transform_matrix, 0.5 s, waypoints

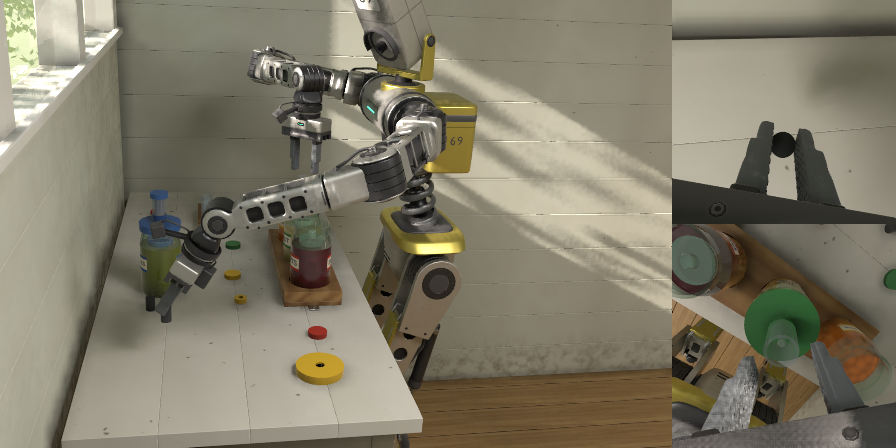R 264 -5 270, 0 0 -100, 73 -68 0, 46. L 579 411 123, 48 -14 -86, -28 -96 -1, 19. Base. Camera 518 1670 750, -19 -92 -34, -98 18 5
right matrix: 0.681 0.733 0.003 0.264 0.733 -0.681 0.001 -0.005 0.003 0.001 -1.000 0.270; gripper: 0.046
left matrix: 0.827 -0.285 0.485 0.579 -0.248 -0.959 -0.139 0.411 0.504 -0.005 -0.863 0.123; gripper: 0.019
base: 0.000 0.000 0.000

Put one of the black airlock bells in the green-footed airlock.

right matrix: 0.391 0.921 -0.009 0.293 0.920 -0.391 -0.026 -0.119 -0.027 0.002 -1.000 0.267
left matrix: 0.662 -0.643 0.385 0.487 -0.557 -0.766 -0.322 0.303 0.502 -0.001 -0.865 0.191; gripper: 0.015
